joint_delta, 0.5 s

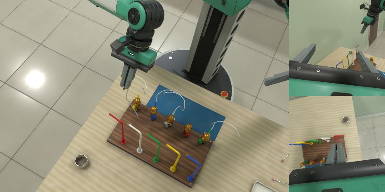R joints 86 14 -73 98 -120 96 67, 630 39 341, 47 8 -88, 18 -98 0, 4. L joints -9 42 49 136 97 -61 140, 443 399 435, 83 -56 -7, -54 -75 -39, 110. Torso joints 686. Camera 957 334 1084, -39 -27 -88, -63 77 4

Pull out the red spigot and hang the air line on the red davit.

R498466485399471477500496
